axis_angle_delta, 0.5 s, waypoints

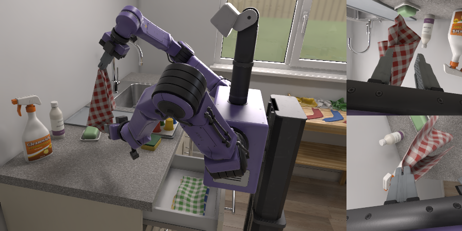R 563 -62 1287, 56 -7 -83, -82 10 -56, 2. L 483 51 1090, 68 -67 -31, 71 70 3, 40. Base. Camera 91 903 1555, 18 -90 -41, -98 -21 4

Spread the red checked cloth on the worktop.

right position: 0.9 1.1 -0.1; rotation: -0.02 -0.02 -1.00 16.9; gripper: 0.0
left position: -0.4 -3.2 0.3; rotation: -0.10 -0.10 0.99 21.4
base: 0.0 0.0 0.0
